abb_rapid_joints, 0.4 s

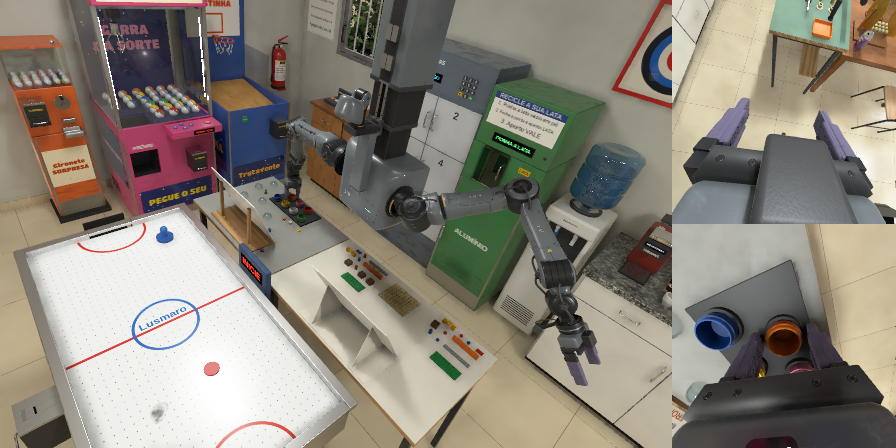R joints -7 89 -105 68 23 19 13, -63 -742 36, 0 0 -100, -100 8 0, 62. L joints 54 145 -86 95 -44 -11 148, -50 892 453, -10 70 -71, 99 14 0, 94. Torso joints 544. Base. Camera 968 933 1322, -52 -61 -60, -82 56 13
T_ROB_R: MoveAbsJ [-6.6,89.1,-105.3,68.0,23.2,19.4,13.2], vmax, fine, tool0;
T_ROB_R: g_MoveTo 62.2;
T_ROB_L: MoveAbsJ [54.1,145.2,-86.1,95.3,-44.0,-10.6,147.9], vmax, fine, tool0;
T_ROB_L: g_MoveTo 94.0;
Set_torso [544.5];
Set_base [0.0,0.0,0.0];

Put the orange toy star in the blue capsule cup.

T_ROB_R: MoveAbsJ [-6.4,93.5,-104.6,73.2,22.1,19.0,11.4], vmax, fine, tool0;
T_ROB_R: g_MoveTo 38.2;
